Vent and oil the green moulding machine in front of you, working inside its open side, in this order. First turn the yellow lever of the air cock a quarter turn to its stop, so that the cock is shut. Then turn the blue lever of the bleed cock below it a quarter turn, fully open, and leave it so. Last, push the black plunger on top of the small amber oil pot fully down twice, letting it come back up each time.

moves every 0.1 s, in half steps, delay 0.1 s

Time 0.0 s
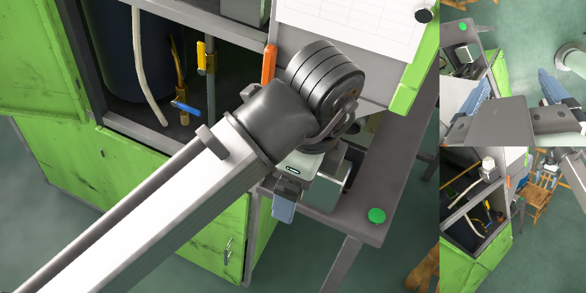C556 R527657335500600500453500412094e508609322

hold
R495502504501496496500
R489506509503492492497
R478508516505484486500
R471512523506478477495
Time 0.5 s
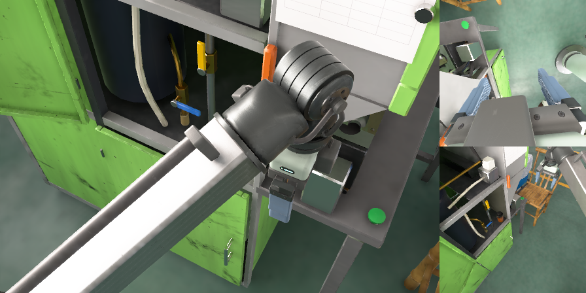C556 R525658336505600502458504409091e503610322

R463514528507474473500
R465514529509472474500
R463512530509472474500
R463512530509474474496
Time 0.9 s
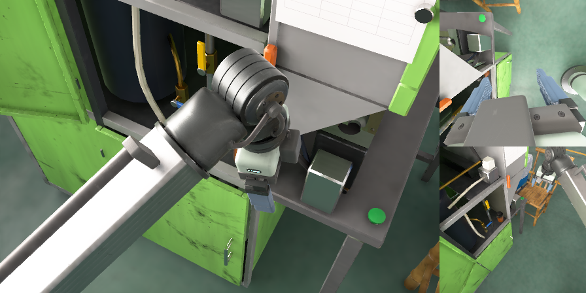C556 R517661343523597510479515403088e486615323

R461514534509474474500
R461514534508472476500
R462512532508472476500
R461512534509474474495
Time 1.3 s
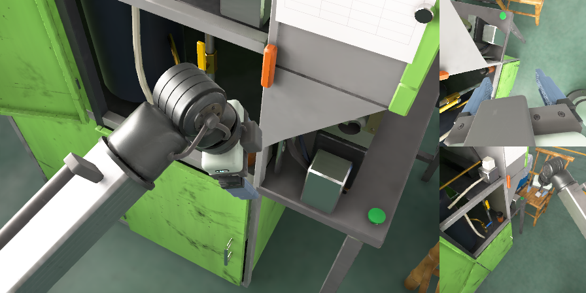C556 R509664350538590522503523403084e470622322

R460512538509474474500
R460512538509474474500
R459512540509472474500
R460512538509474474495
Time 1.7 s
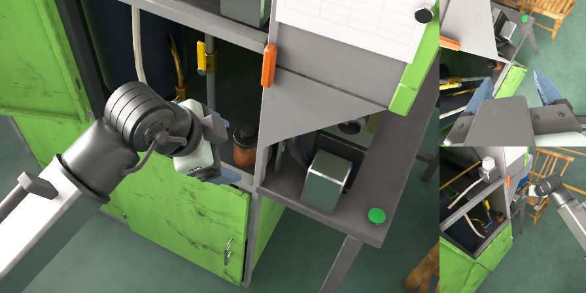C556 R500666358548580536527526407079e456630321

R458512541509474474500
R456512545508474476497
R456514547507472473500
R458514548509472474500
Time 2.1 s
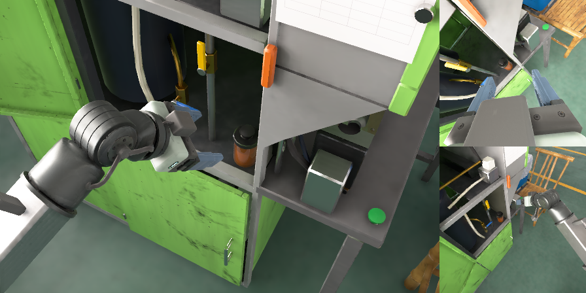C556 R491669368554567550549523416071e444639322

R459512550508474476500
R460512555508474476494
R461512561509472474500
R463512565509472474500
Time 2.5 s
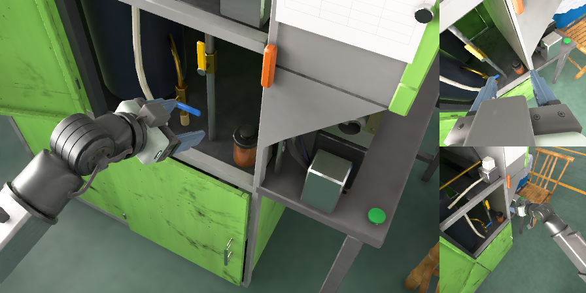C556 R483672379554554565569516429065e436649324

R467512573509472474500
R476512581509474474500
R492508580506476477500
R505506575506478482500
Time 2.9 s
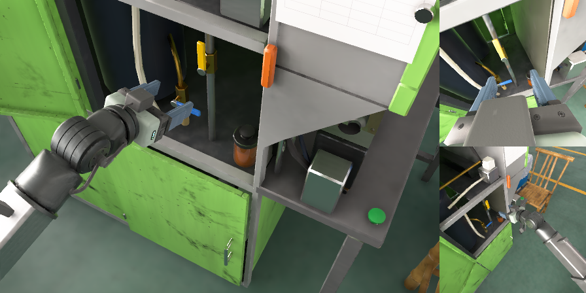C556 R478674396549540577583505445065e435657333

R513502561505484486500
R516500546504490491500
R511498525502494494500
R506500509
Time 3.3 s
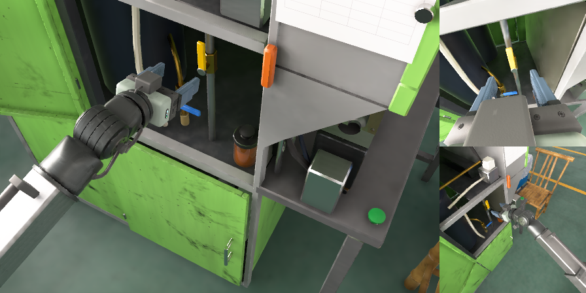C556 R481674406545534583588500452065e440660340

hold
hold
R507502515502500501490
R515504533500500500473
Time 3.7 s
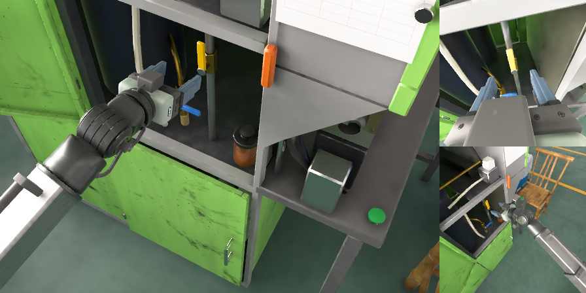C556 R481675407545534583588500453065e441661341

R526508553
R531508564
R530508561
R524504552500500500469
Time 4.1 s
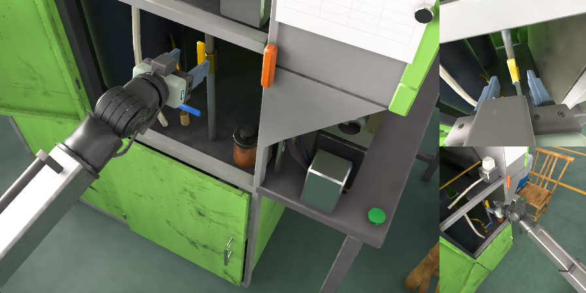C556 R487676420545534583588500453046e447662353

R519500538
R513500527
R508500513
hold
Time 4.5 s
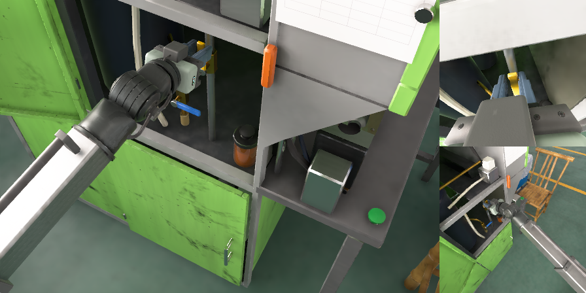C556 R490676426545534583588500453024e450662359

R500498500502500501476
hold
R496500502500500500500
hold
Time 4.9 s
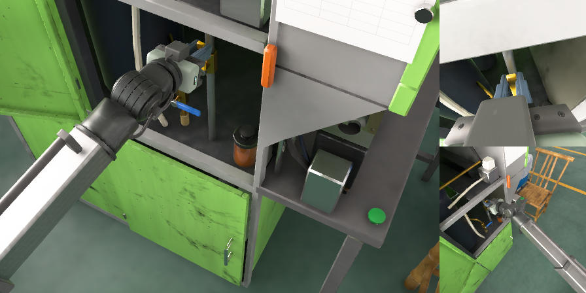C556 R491676426545534583588500452016e450662359

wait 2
R505500496508500516500
R513500492515500530500
R520502490521500540500
R520504490521500540500
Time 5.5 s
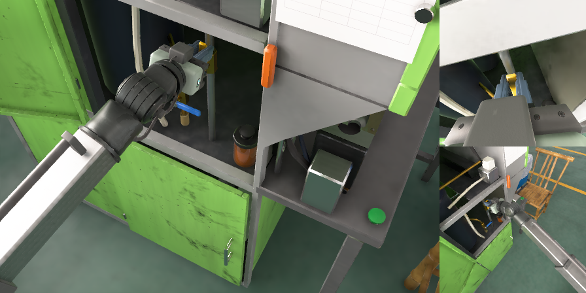C556 R493676425540534585587513453016e455662356

R517506490521500540500
R517508490521502540500
R517510490521502540500
R517510490521500540500
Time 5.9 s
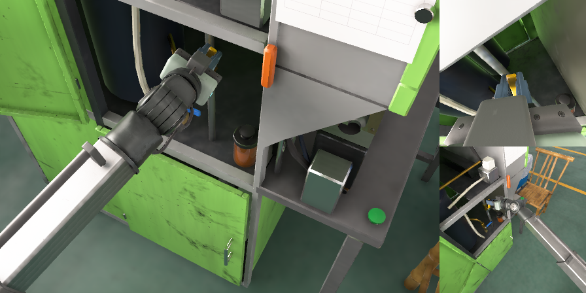C556 R496678423532531590580542457016e463665352

R516512492521500540500
R516514492521500542500
R513514492521502540500
R513516492521502540500
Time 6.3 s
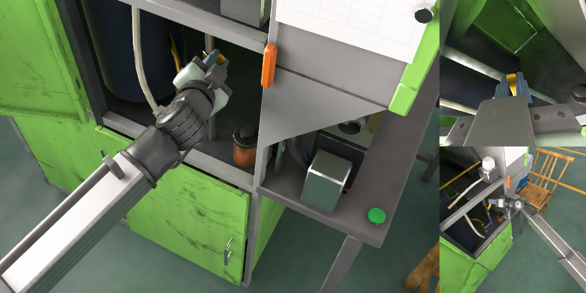C556 R499680421524525594565567465016e469670349

R512518494521500540500
R510518493521500540500
R509518494521500540500
R508520496521500540500
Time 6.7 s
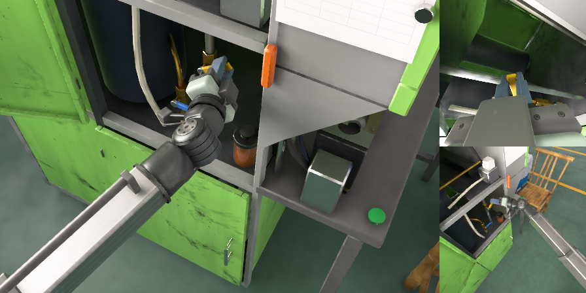C556 R502683420519517597545586476016e474677347

R506520495521500540500
R505520496521500540500
R504522498521500540500
R501522498521500540500
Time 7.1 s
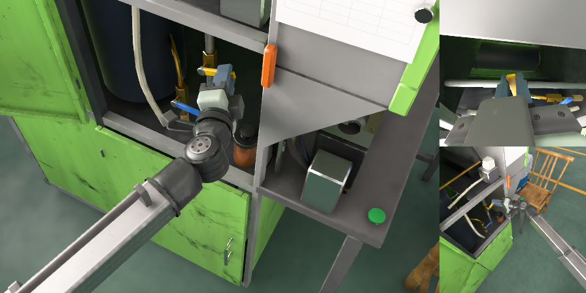C556 R503687419515508599521597489016e477686345

R501522498521500540500
R500520500518500537500
R500514500511500525500
hold
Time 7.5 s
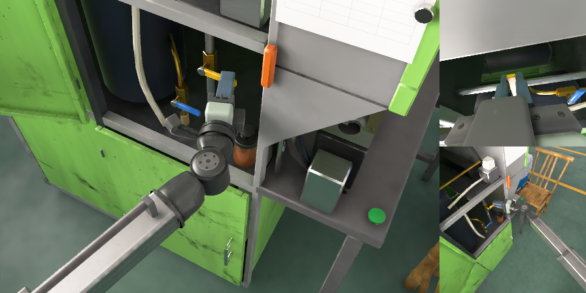C556 R503690419515498599497600502017e477692345

hold
R500504500500500500510
R500502500498500496521
R500502500498500499500
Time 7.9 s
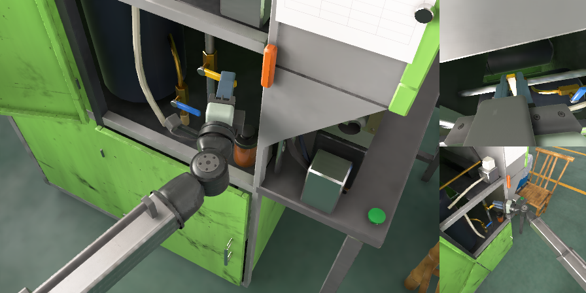C556 R503690419515499599499600501016e477692345

hold
hold
R500498500500500500500
hold
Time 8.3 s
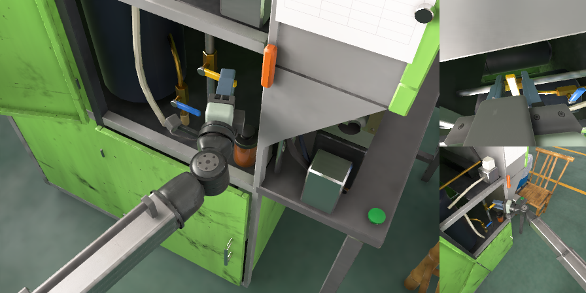C556 R503691419515500599499600500038e477692345

R500500500
hold
hold
hold
R490500483
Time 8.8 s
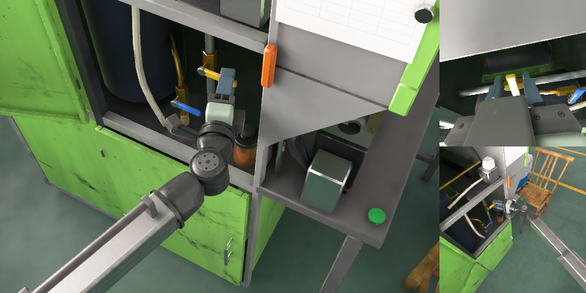C556 R503691419515500599499600500038e477692345

R478502465
R463514452
R452532453
R450552474
